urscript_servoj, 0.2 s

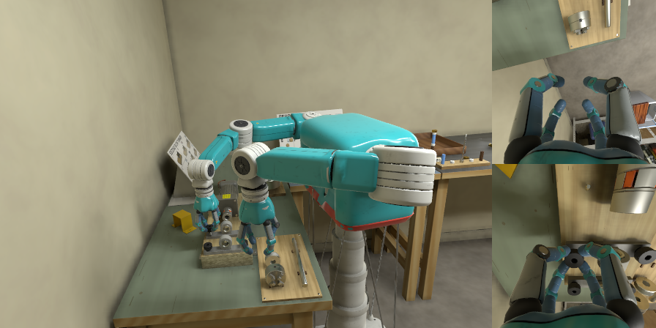R joints 96 15 -87 58 -79 80 112, 523 4 80, 0 0 -100, -61 79 0, 21, tips 0 -17 122, 17 0 122, 0 18 122, -18 0 122. L joints 98 85 -85 114 -72 87 -108, 404 339 205, 0 0 -100, -91 -41 0, 42, tips 0 27 123, 28 0 123, 0 -27 123, -28 0 123. Torso joints 458. Base. Camera 501 958 634, -12 -93 -33, -98 16 -8
servoj([1.6670, 0.2625, -1.5202, 1.0043, -1.3817, 1.3913, 1.9610]) # right
rq_move(212) # right
set_thumb([0.000, -0.017, 0.122]) # right
set_index([0.017, 0.000, 0.122]) # right
set_middle([0.000, 0.018, 0.122]) # right
set_ring([-0.018, 0.000, 0.122]) # right
servoj([1.7028, 1.4797, -1.4820, 1.9932, -1.2505, 1.5099, -1.8815]) # left
rq_move(171) # left
set_thumb([0.000, 0.027, 0.123]) # left
set_index([0.028, 0.000, 0.123]) # left
set_middle([0.000, -0.027, 0.123]) # left
set_ring([-0.028, 0.000, 0.123]) # left
set_torso([0.458])
set_base([0.000, 0.000, 0.0000])

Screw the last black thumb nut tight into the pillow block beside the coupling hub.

servoj([1.6629, 0.2596, -1.5221, 1.0007, -1.3835, 1.3876, 1.9595]) # right
rq_move(241) # right
set_thumb([0.000, -0.002, 0.114]) # right
set_index([-0.003, -0.001, 0.111]) # right
set_middle([-0.001, -0.004, 0.110]) # right
set_ring([0.004, -0.001, 0.110]) # right
servoj([1.7025, 1.4788, -1.4822, 1.9919, -1.2505, 1.5099, -1.8822]) # left
